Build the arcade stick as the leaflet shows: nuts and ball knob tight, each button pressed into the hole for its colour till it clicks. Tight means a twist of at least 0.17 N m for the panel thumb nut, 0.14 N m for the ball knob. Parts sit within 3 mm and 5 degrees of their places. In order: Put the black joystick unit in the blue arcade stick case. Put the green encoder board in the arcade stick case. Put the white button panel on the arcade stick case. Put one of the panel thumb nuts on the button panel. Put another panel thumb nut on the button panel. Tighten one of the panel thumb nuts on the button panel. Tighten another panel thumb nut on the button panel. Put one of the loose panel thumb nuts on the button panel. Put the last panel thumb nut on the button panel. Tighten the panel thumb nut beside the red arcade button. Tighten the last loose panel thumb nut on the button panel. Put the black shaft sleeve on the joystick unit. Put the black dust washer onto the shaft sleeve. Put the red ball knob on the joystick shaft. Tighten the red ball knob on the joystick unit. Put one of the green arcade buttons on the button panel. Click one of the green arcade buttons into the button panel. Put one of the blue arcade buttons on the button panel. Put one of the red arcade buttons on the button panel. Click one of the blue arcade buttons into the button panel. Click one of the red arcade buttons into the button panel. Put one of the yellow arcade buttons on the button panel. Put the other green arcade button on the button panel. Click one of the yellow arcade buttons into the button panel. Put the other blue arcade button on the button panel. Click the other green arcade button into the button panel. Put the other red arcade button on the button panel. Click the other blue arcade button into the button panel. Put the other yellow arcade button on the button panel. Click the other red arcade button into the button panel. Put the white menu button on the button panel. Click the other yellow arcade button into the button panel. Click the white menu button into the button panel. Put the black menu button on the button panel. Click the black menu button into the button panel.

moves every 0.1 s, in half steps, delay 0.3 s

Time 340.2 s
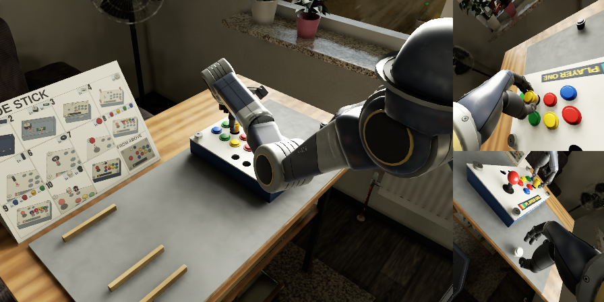C537 R583656467501600500410500544039t515519624i524573626m506574625r490540566l479539559e624626392 L506653484499600500471500404023t515471624i524433625m507434625r490457556l478458551e521614394

hold
hold
R494504503
Lt502490498
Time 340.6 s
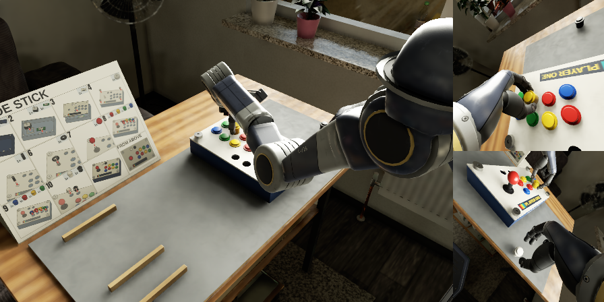C537 R583656467500600500410500544039t515519624i524573626m506574625r490540566l479539559e624626392 L506655484500600500471500404023t515471624i524434625m507434624r490457556l478458551e521614394

Re509476459
Re523476461
Re532476462
Re534476464
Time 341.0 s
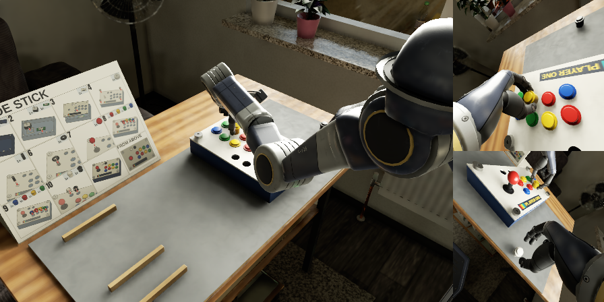C537 R583656467501600500410500544039t515519624i524573626m506574625r490540566l479539559e624626392 L506655484500600500471500404023t515472624i524434625m507434624r490457556l478458551e521614394

Re536476463
R496514502 Lt500495499i500502500m500502500
R494532503500498502500 Lt500499500i500500501m500501500
R492544503 Lt500501500i500499500m500498500
